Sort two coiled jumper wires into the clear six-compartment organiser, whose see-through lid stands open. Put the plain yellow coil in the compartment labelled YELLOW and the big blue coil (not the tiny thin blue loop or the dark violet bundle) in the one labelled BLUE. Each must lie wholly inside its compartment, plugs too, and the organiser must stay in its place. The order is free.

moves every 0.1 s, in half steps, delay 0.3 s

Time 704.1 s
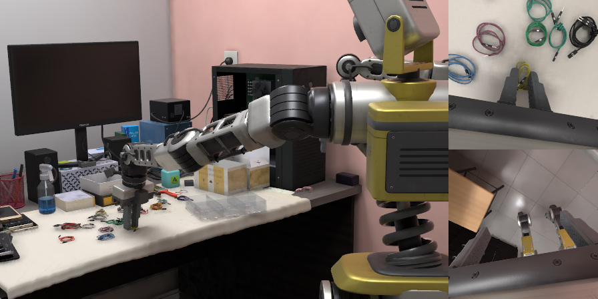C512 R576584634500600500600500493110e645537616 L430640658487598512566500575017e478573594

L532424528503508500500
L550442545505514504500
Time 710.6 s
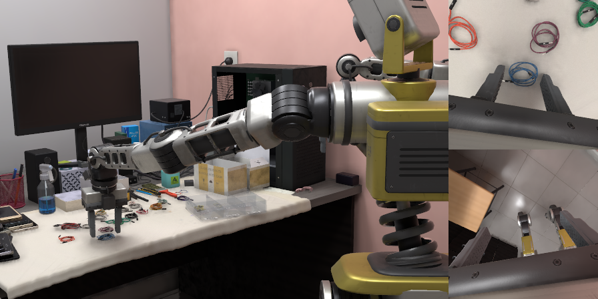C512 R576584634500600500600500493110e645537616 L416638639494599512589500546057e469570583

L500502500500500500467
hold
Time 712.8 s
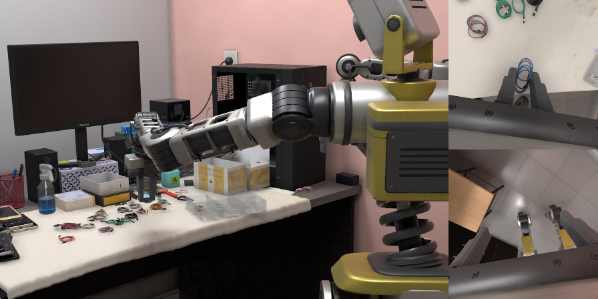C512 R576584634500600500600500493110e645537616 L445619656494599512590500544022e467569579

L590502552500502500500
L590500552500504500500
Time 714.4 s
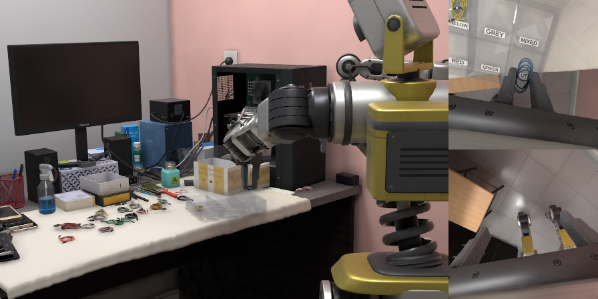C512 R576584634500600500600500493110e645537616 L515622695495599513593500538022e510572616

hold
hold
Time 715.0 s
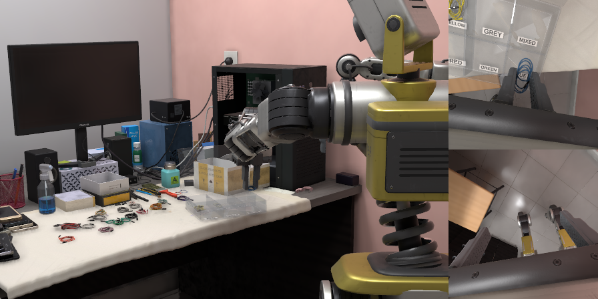C512 R576584634500600500600500493110e645537616 L515623695495599513593500537022e510571616

hold
hold
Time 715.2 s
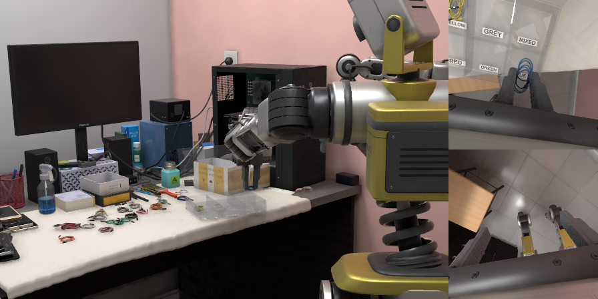C512 R576584634500600500600500493110e645537616 L515623695495599513593500537022e510571616

hold
L498516501
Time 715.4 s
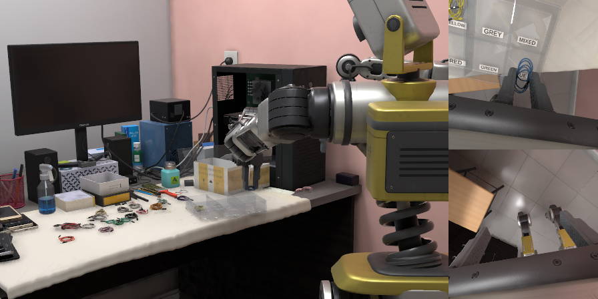C512 R576584634500600500600500493110e645537616 L515623695495599513593500537022e510571616

L500534500
L502548499
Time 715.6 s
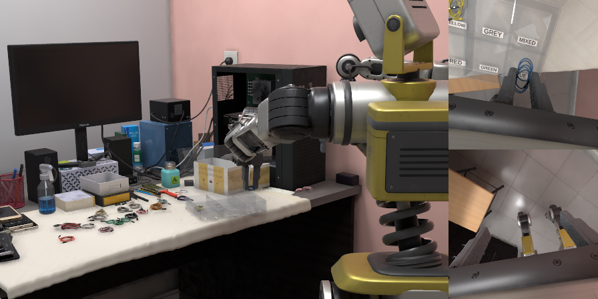C512 R576584634500600500600500493110e645537616 L515623695495599513593500537022e510572616

L500552500
L500546500
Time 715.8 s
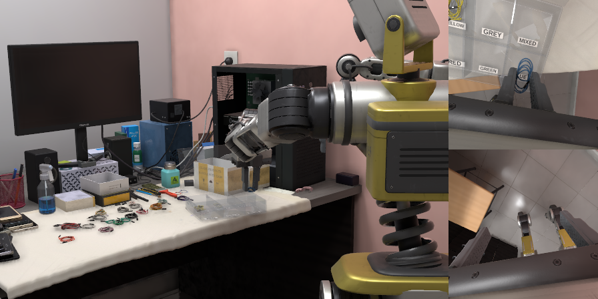C512 R576584634500600500600500493110e645537616 L515625695495599513593500537022e511572616

L500534500
L500524500
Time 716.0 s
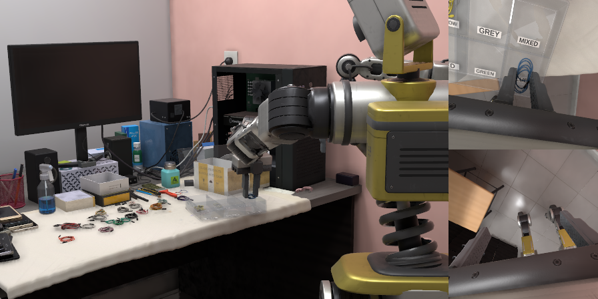C512 R576584634500600500600500493110e645537616 L515629695495599513593500537022e512573616

L500518500500500500510
L500510500
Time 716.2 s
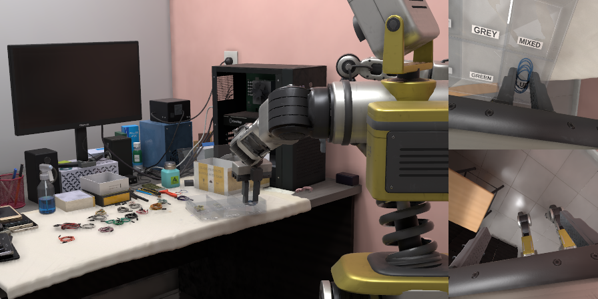C512 R576584634500600500600500493110e645537616 L515635695495599513593500537022e514574616

hold
L500500500
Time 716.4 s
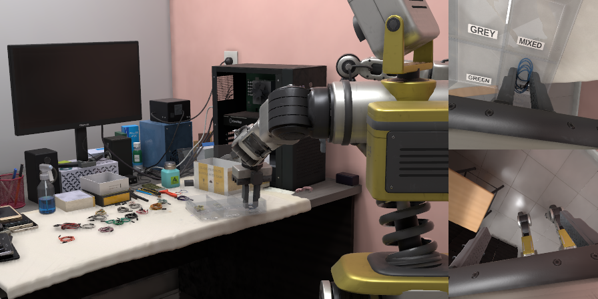C512 R576584634500600500600500493110e645537616 L515638695495599513593500537023e515574616

hold
hold
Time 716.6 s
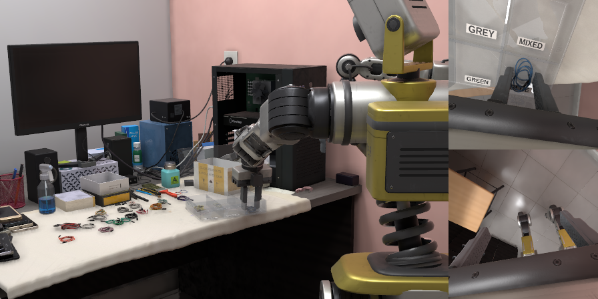C512 R576584634500600500600500493110e645537616 L515639695495599513593500537032e515575617

hold
L500482500
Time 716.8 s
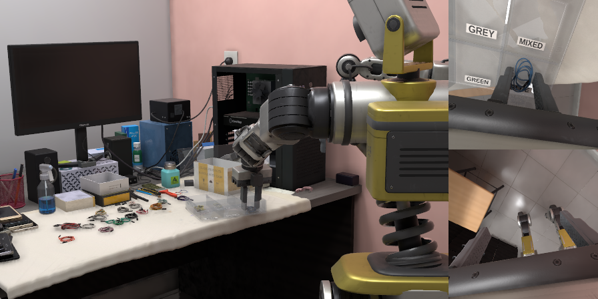C512 R576584634500600500600500493110e645537616 L515639695495599513593500537032e515575617

L500462500
L500438500
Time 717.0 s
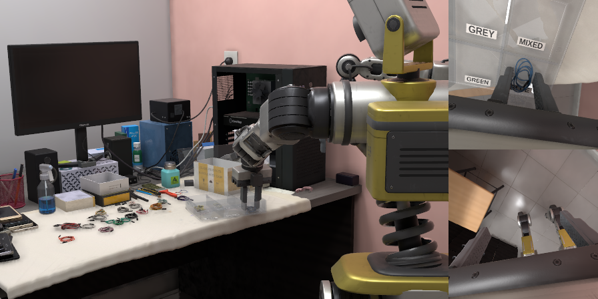C512 R576584634500600500600500493110e645537616 L515639695495599513593500537032e515575617

L502420499500500500510e470478500
L508410484
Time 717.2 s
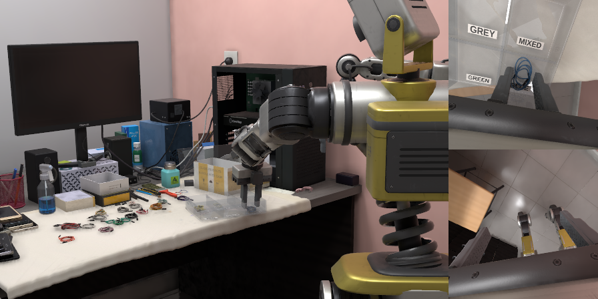C512 R576584634500600500600500493110e645537616 L515636695495599513593500537032e515574616

L515412463500500500520
L522428443
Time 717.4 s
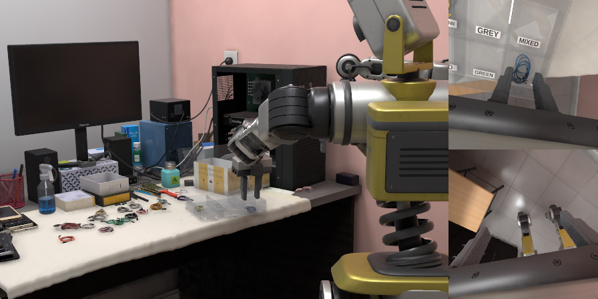C512 R576584634500600500600500493110e645537616 L515631695495599513593500537032e512574616

L525446433498500501508
L522466443
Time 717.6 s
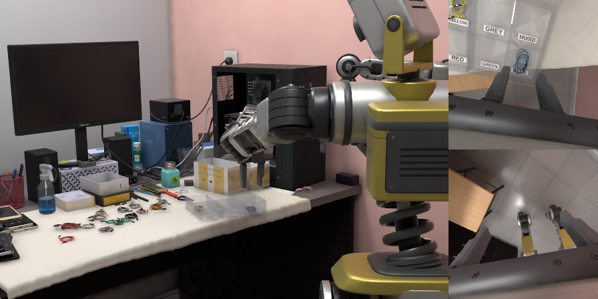C512 R576584634500600500600500493110e645537616 L516621694495599513593500537042e508572615

L515478461
L508490481
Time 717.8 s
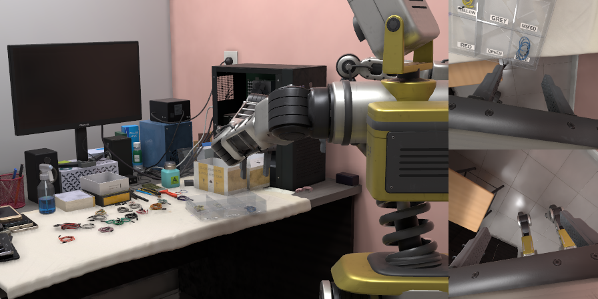C512 R576584634500600500600500493110e645537616 L519611686495599514593500537070e502573613

L504498495499500498500
hold
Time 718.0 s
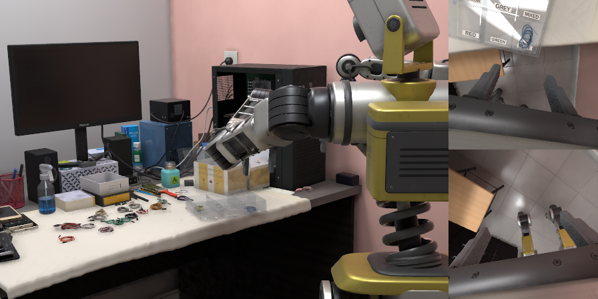C512 R576584634500600500600500493110e645537616 L521607680494599513593501537070e499575610

hold
hold
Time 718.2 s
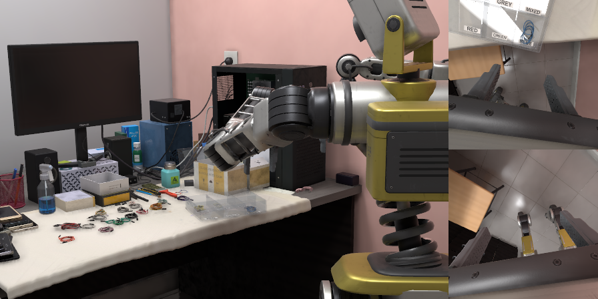C512 R576584634500600500600500493110e645537616 L522607679494599513593501537070e498576609

L500500500
hold
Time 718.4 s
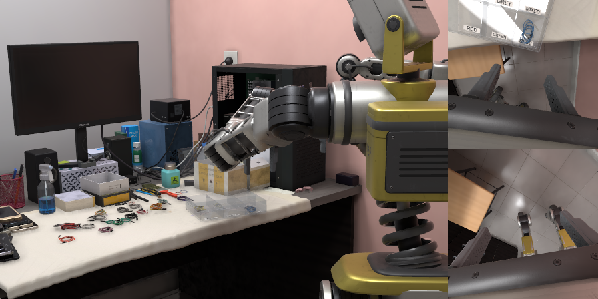C512 R576584634500600500600500493110e645537616 L522607679495599513593500537070e498576609

hold
hold
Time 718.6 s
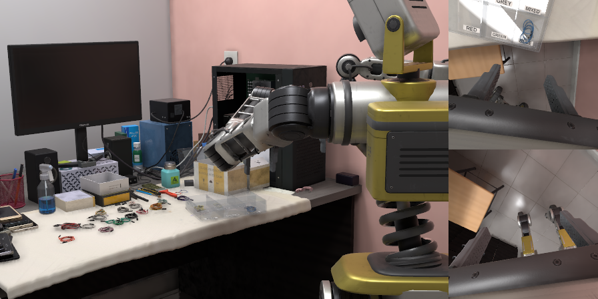C512 R576584634500600500600500493110e645537616 L522607679495599513593500537070e498576609

hold
hold
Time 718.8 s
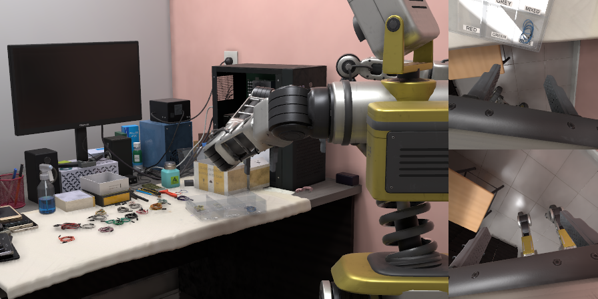C512 R576584634500600500600500493110e645537616 L522607679495599513593500537070e498576609

hold
hold
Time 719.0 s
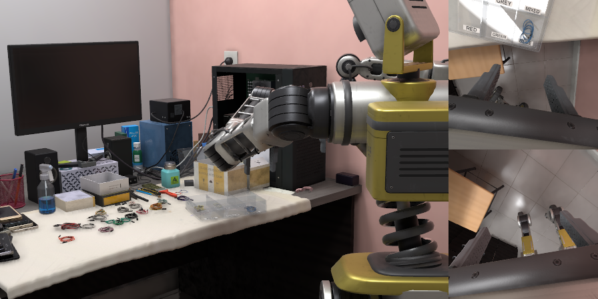C512 R576584634500600500600500493110e645537616 L522607679495599513593500537070e498576609

done
